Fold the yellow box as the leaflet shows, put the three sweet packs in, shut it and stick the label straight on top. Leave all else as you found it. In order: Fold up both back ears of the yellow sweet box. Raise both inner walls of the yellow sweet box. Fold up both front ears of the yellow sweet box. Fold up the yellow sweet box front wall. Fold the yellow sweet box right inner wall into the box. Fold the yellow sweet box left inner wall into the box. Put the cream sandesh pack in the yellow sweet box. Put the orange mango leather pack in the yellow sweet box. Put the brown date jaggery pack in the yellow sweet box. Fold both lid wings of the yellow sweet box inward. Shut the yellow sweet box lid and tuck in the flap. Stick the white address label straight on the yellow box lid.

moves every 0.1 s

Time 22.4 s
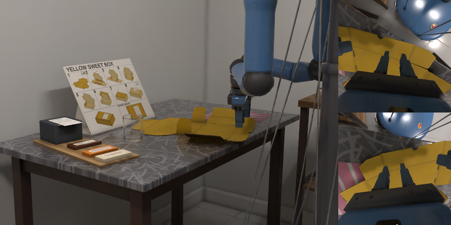C512 R580613778494598479472478406032e644555739 L570613745506597521473522406032e570555652

R495516486491500503500 L504515515509500497500
R497516491495500502500 L503515510
R499513496 L501513504502500499500
R500509498 L501510501
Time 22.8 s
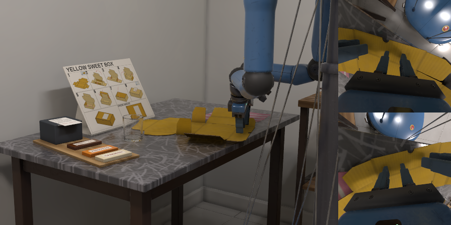C512 R578620774491595471473470409032e644555739 L571620750509595529473531409032e570555653

R500506499 L500507500
R500505499 L500504501
R500502500 L500502500500500501500
R501491503501500501500 L499492497499500502500
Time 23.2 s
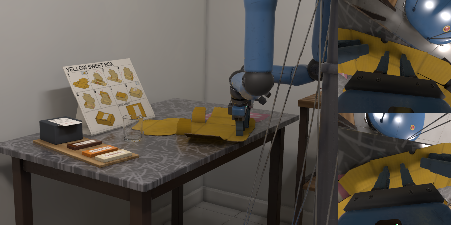C512 R578622773491595471473470409032e644555739 L571622750509595530473531409032e570555653

R502478507504500502500 L498480493498500503500
R503464512508499502500 L496465489495501506500
R504457515511496503500 L493457487493503508500
R503465511512487503500 L488466493495511508500
